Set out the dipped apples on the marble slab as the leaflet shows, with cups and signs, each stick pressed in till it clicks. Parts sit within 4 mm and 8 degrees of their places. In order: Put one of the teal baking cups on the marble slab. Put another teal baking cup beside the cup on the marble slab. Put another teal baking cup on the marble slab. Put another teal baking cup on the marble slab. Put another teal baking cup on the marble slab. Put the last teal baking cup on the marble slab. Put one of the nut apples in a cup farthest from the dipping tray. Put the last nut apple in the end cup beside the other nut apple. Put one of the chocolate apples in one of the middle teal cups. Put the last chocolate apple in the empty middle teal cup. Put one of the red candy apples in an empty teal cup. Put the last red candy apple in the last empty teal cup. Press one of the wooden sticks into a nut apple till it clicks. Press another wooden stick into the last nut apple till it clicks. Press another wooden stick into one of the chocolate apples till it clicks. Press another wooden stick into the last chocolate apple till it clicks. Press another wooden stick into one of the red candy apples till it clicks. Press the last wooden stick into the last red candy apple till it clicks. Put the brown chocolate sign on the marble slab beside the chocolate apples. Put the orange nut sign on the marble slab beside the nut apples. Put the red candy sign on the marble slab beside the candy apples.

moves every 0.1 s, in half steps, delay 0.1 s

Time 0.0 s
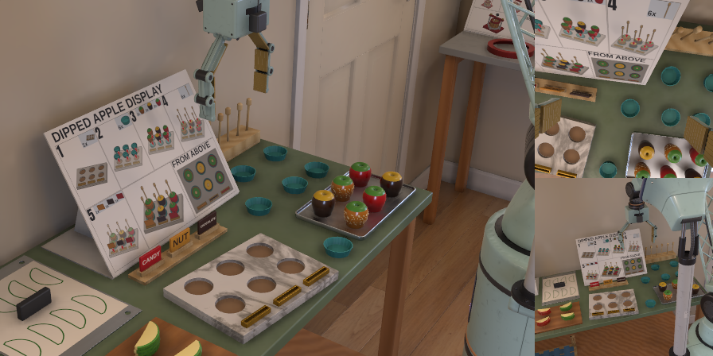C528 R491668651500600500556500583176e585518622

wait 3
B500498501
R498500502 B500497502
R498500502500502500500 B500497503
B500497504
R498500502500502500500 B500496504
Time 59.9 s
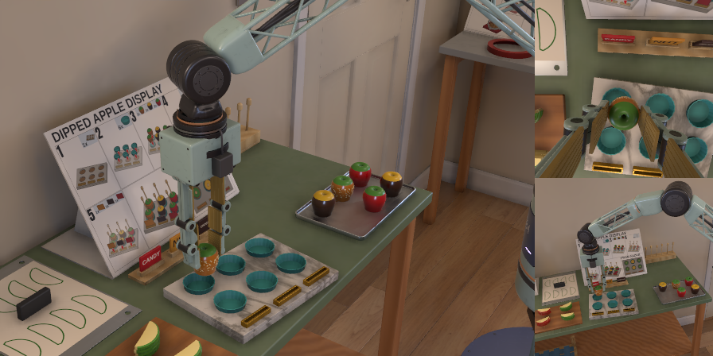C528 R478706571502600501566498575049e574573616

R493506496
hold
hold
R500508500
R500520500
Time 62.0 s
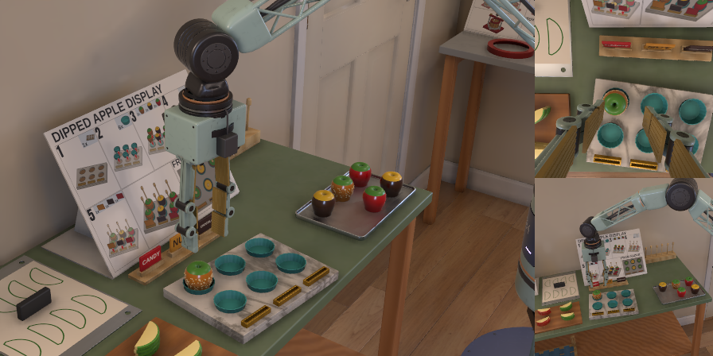C528 R483695578499600500566500575063e583560624

R568504584500500498500
R566504584
R566506584503500497503
R566506586503500497500
R568508586
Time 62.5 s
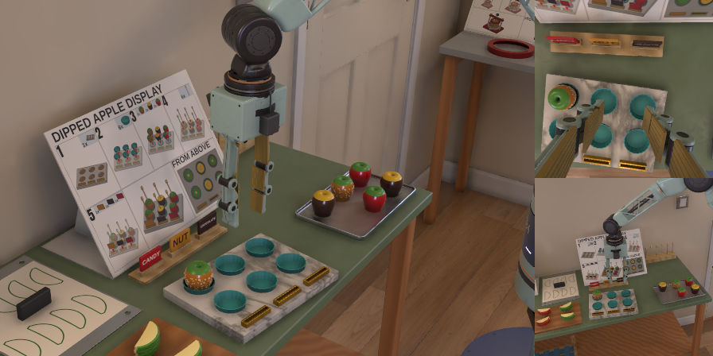C528 R501697600498600499566502575064e594544636

R568506584
R566506584
R566506584
R566508586
R566508584
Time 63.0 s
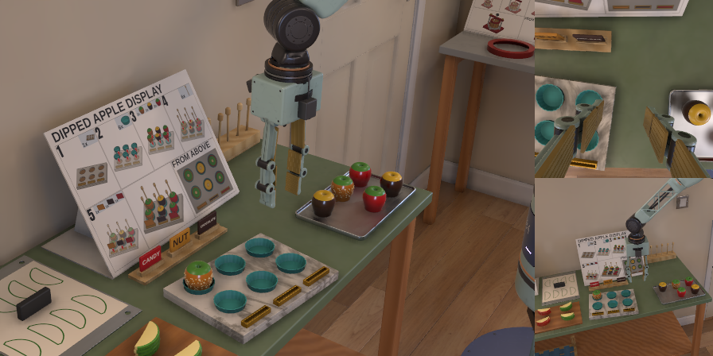C528 R518699623498600499566502575066e605534649

R566506584503500497503
R566506584503500497503
R566508586503500497503
R566508586
R566506584
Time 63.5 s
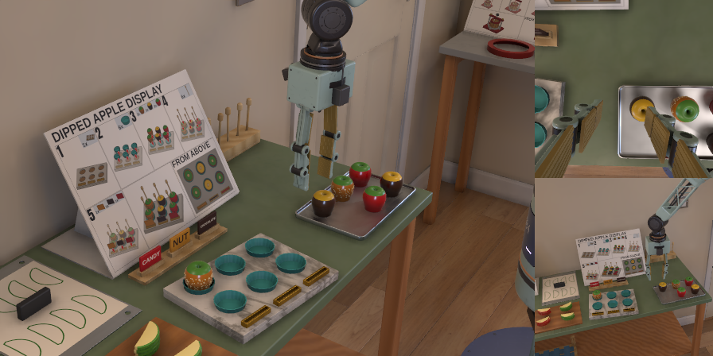C528 R536701645499600499566502575069e615526660

R565508581
R558510576
R543516556
R524520532
R510518512
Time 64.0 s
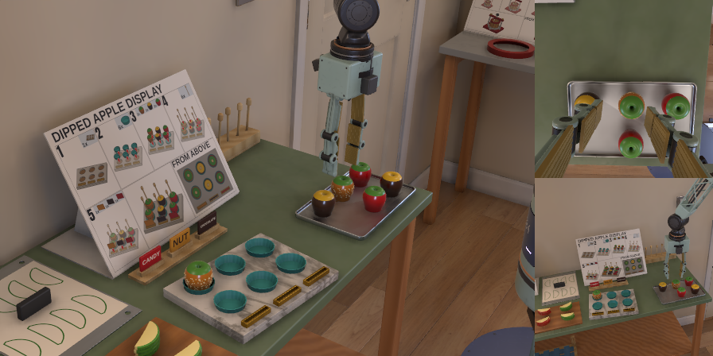C528 R551704663499600498566502575069e620523669

hold
hold
hold
hold
hold
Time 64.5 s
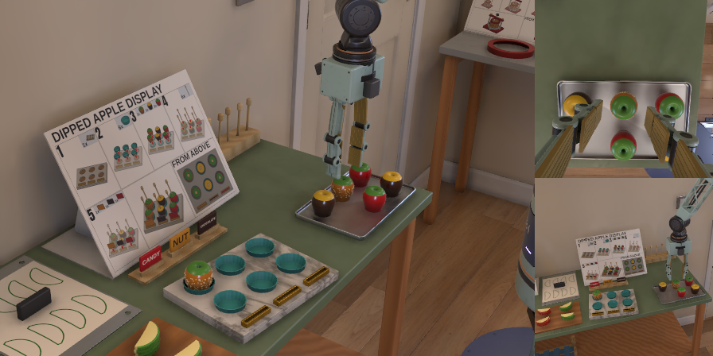C528 R551705664500600500566500575069e619524668

R498516500
R500532500
R500542500
R502538500
R500530500
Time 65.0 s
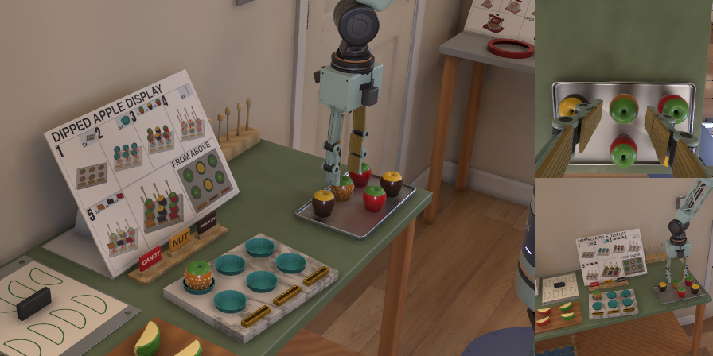C528 R551712664500600500566500575069e612527668

R500520500500500500475
R500510500
R500506500
hold
hold
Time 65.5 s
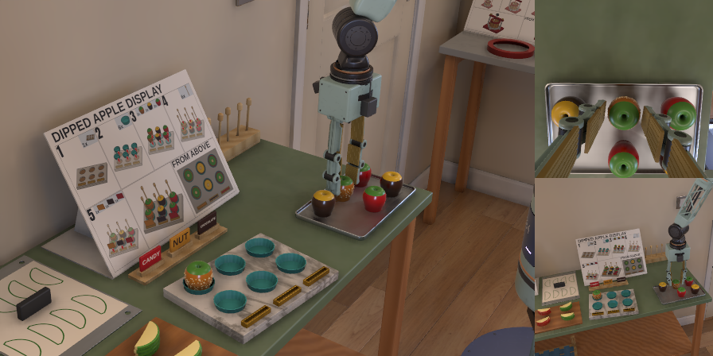C528 R551716664500600500566500575050e609529668

hold
hold
R500500500500500500492
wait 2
R498474498
R495444493
R489420477
R476420458500500500500
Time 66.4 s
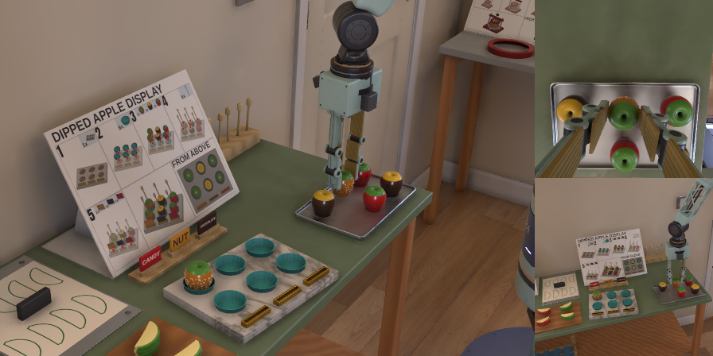C528 R551708663500600500566500575049e617524667

R465438435
R454462417
R448488407
R447500405
R447506405
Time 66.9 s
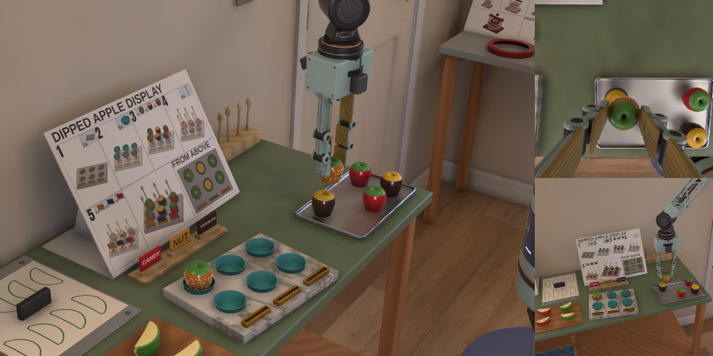C528 R540696644501600502566498575049e617526656

R447508403
R447508403
R447508405
R447506405
R447506405
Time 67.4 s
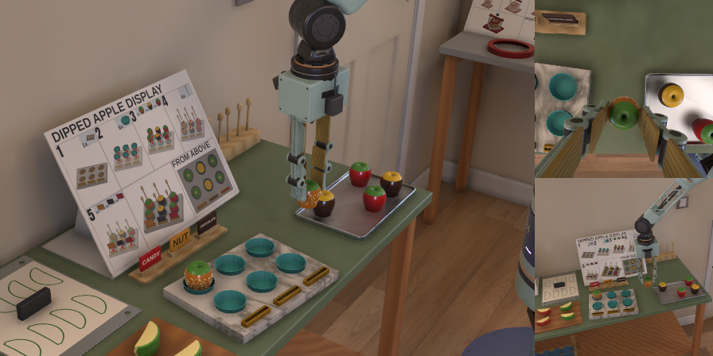C528 R526698619501600502566498575049e606534643

R447508405
R447508405
R447508403
R449508405
R447508405
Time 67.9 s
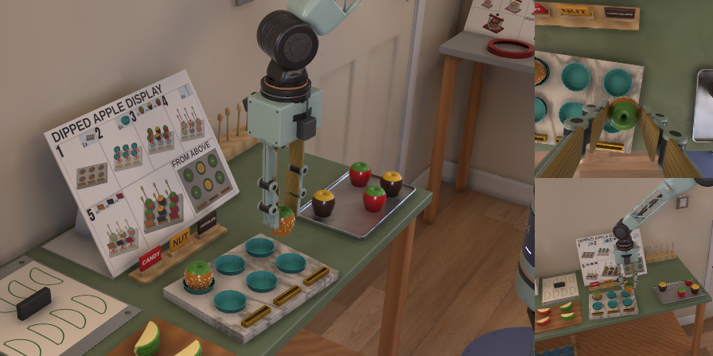C528 R512699594501600501566498575049e597545629

R447508405
R447510405
R449510405
R450514408
R454520417
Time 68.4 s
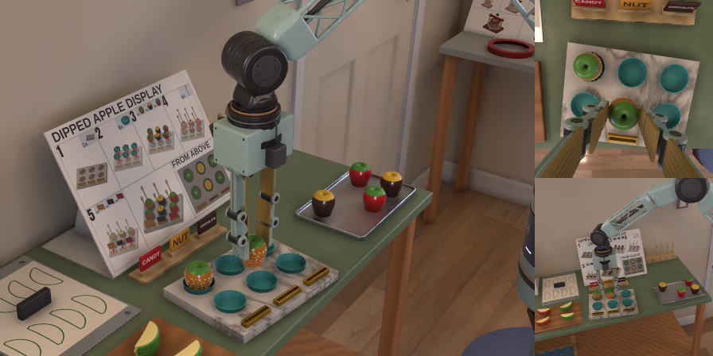C528 R499701569501600501566498575049e587560615

R466530438
R478530460
R489520483
R497508495
R500500500
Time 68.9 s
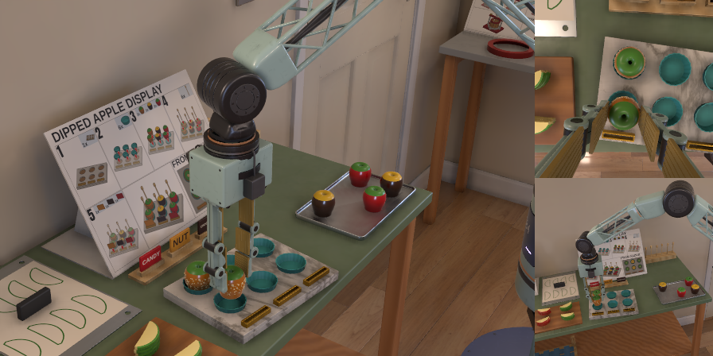C528 R492707557500600501566499575049e583568609

hold
R500502500
R500512500
R500520498
R500526498
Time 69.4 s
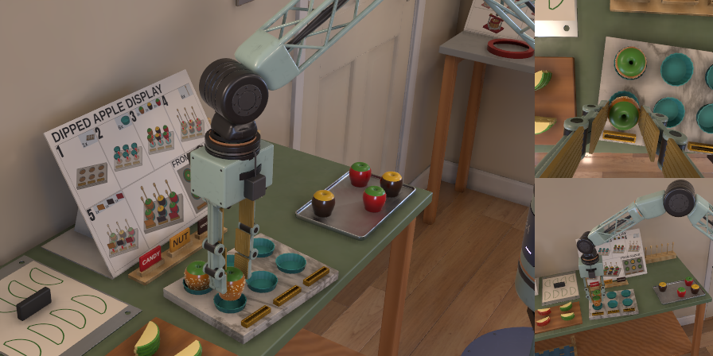C528 R492708557500600500566500575049e582568609

R500524500
R500518500
R500512500500500500513
hold
R500502500
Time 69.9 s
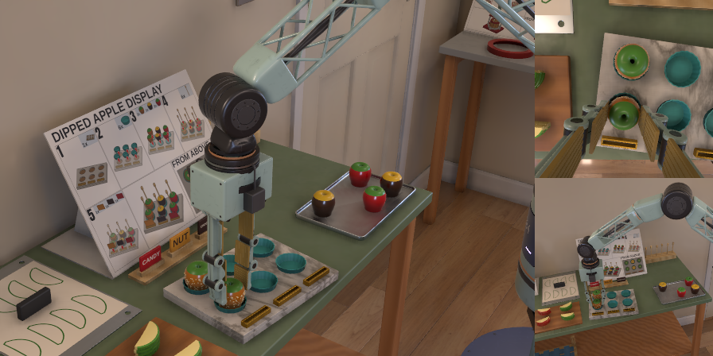C528 R492713557500600500566500575049e581570608

hold
hold
hold
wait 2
R500470500
R502440502
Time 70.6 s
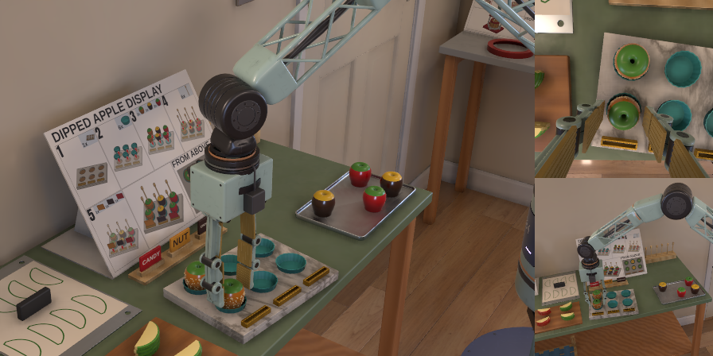C528 R492713557500600500566500575063e581569608

R509414516
R517416534
R532444562
R545478585500500498503
R551504599500500498503
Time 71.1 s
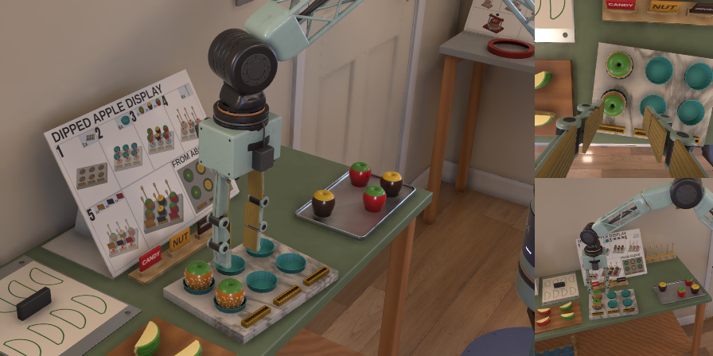C528 R497695566499600500566501575063e591554618

R553506599
R553508599
R553510599
R553508599
R553508599
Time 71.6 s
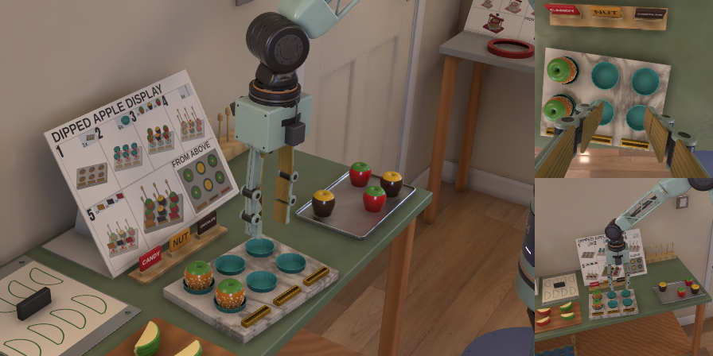C528 R511698593499600499566502575066e600541633

R553508599
R551508599
R551508597
R551508599
R553508599
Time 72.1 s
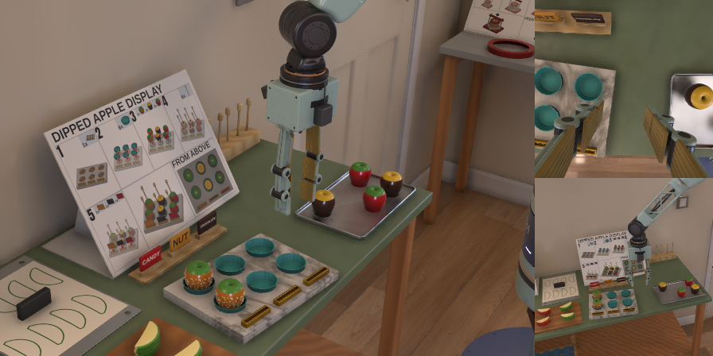C528 R525700618499600498566502575066e608532647

R553510599
R549510596
R546512590
R533518564
R520522539
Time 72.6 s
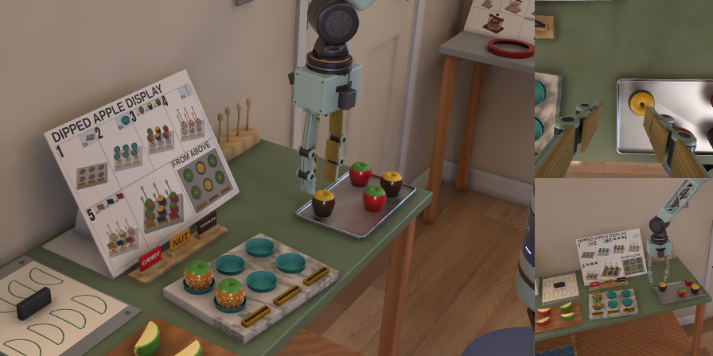C528 R538703643499600498566502575066e613527659

R507518516
hold
hold
hold
R498516500
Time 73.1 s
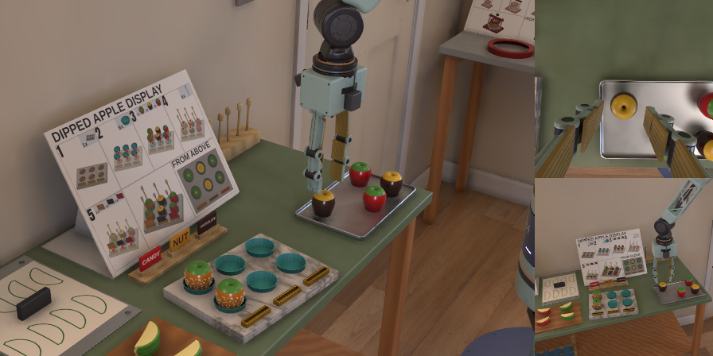C528 R540705646500600500566500575066e612528659

R498532502
R498542502
R500538500
R500530500
R500520500500502500478
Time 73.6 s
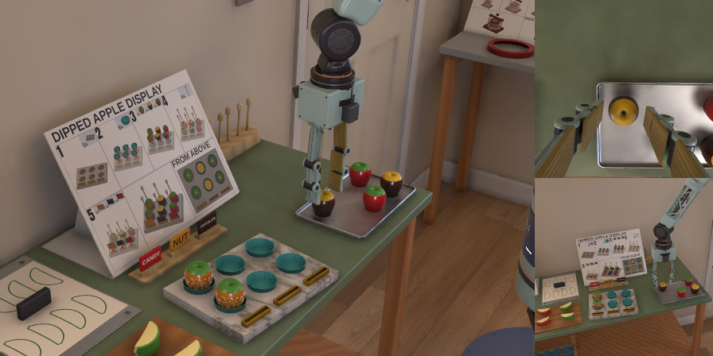C528 R540714647500600500566500575066e605532658

R500510500
R498508500
hold
hold
hold
R500502500500500502492
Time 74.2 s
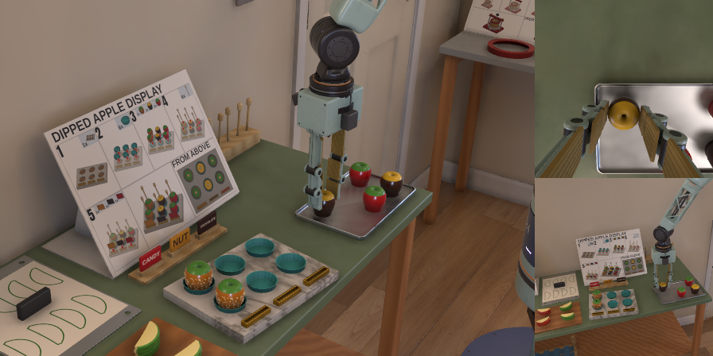C528 R540716647501600500567500575050e604533658

hold
hold
R485488483
R469474461
R452468439
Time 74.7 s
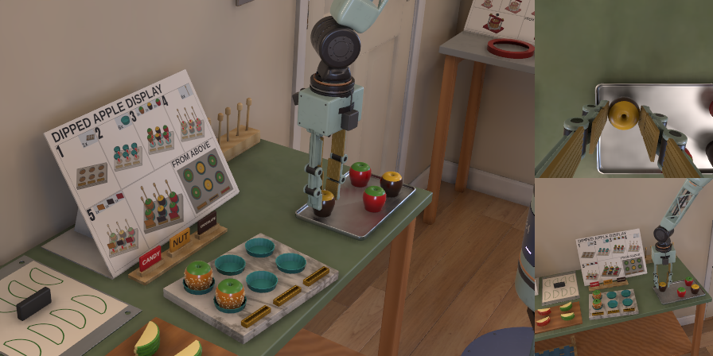C528 R538714644500600500567501575049e605533656

R440474426
R434480418
R434482416
R434486416
R432486416
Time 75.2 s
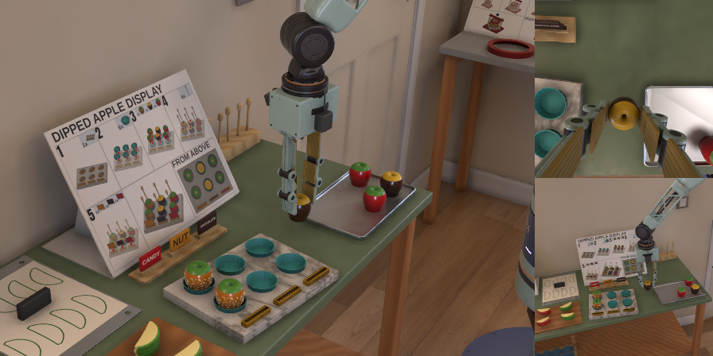C528 R522708624501600501567498575049e599539645

R432488416
R432490416
R434492416
R434494416
R434496418
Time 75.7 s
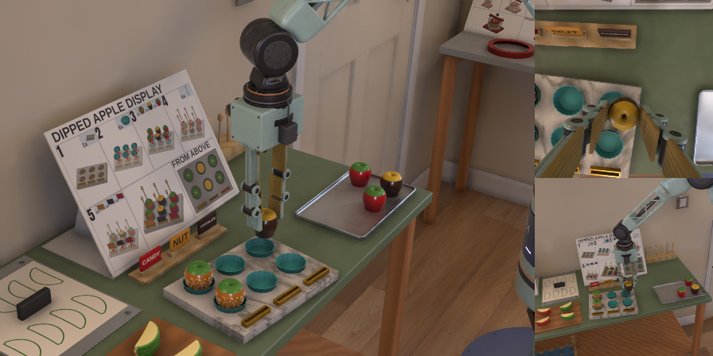C528 R504705602501600501567498575049e590550633

R439502424
R453510441
R469516461
R486512481497498503500
R495502495
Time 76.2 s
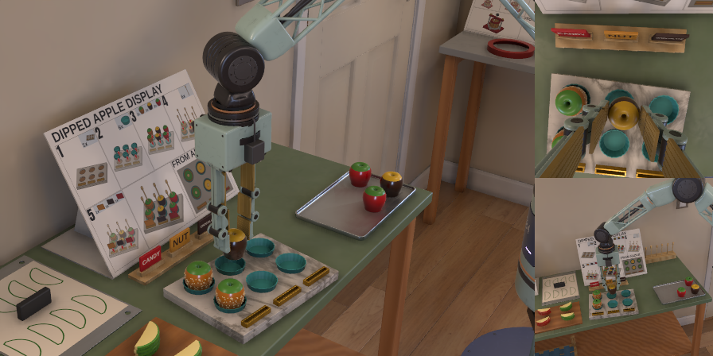C528 R491707586501600501566499575049e582559625

hold
hold
R500510502
R500520500
R500528500
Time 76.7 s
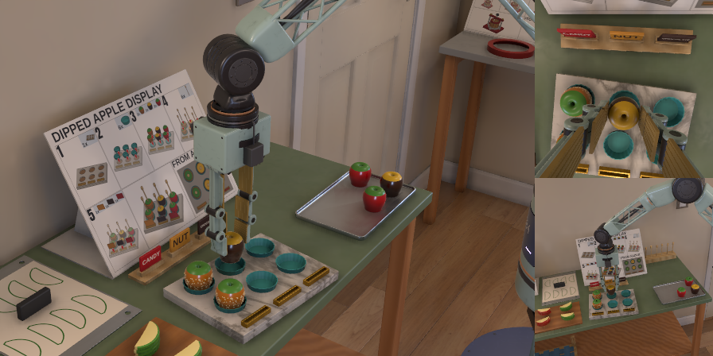C528 R491708586500600500566500575049e582560625

R500526500
R500518500
R500512500500500500513
hold
hold
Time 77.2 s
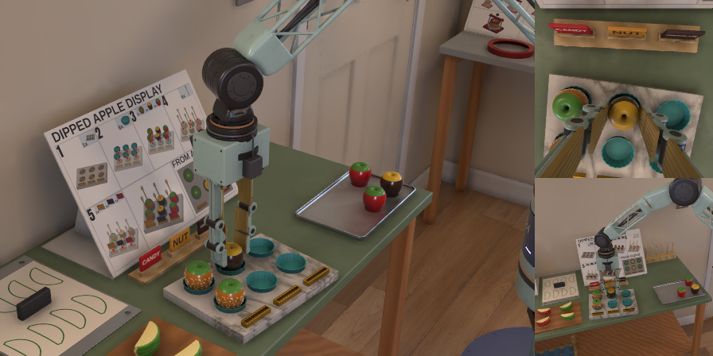C528 R491713586500600500566499575049e580562624

hold
hold
hold
hold
hold
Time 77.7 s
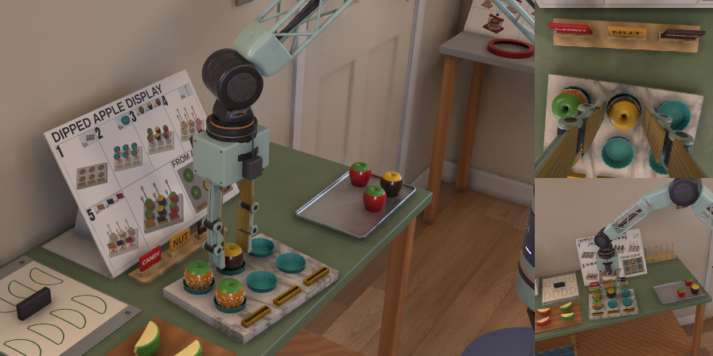C528 R491713586500600500566500575063e580562624

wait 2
R500472500
R503442503
R514414513
R527412526
R547428547
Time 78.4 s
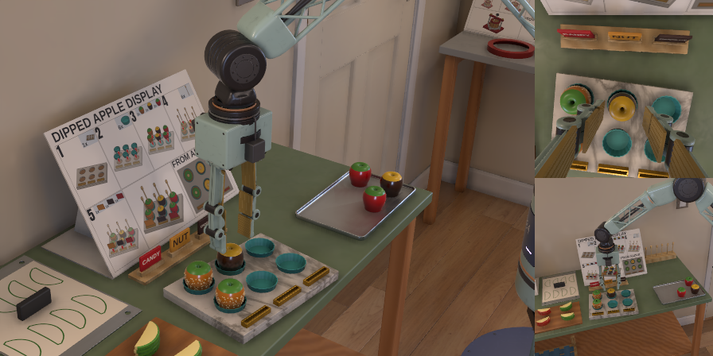C528 R493700588500600500566500575063e588553628

R566454563
R577484572
R578500574
R578510576
R580512576501500496503
